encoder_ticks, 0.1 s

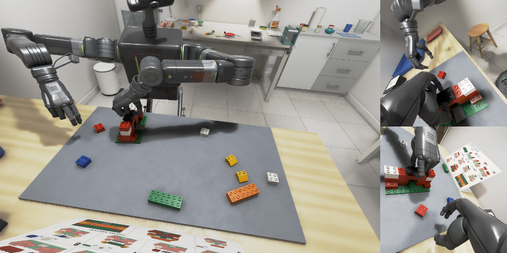R joints 135 72 -109 121 99 -59 9, 463 -236 86, 0 0 -100, 76 66 0, 45, tips 15 17 124, 24 76 126, 7 76 125, -10 40 66, -21 39 60. L joints 116 27 -90 106 109 -56 -11, 432 -43 79, 0 0 -100, -4 100 0, 16, tips 16 -25 107, 17 -67 108, 6 -45 63, -10 -43 56, -22 -42 51. Torso joints 145. Base. Camera 965 172 525, -74 3 -68, -1 100 5
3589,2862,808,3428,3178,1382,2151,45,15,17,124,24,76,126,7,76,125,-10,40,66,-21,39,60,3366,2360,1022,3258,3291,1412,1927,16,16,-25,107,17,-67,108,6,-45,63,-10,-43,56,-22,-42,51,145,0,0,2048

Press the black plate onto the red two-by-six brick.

3589,2862,808,3428,3178,1382,2151,45,15,17,124,24,76,126,7,77,125,-10,40,66,-21,39,60,3363,2360,1020,3258,3287,1415,1928,1,15,-30,105,18,-59,105,6,-45,64,-10,-43,55,-21,-42,51,145,0,0,2048
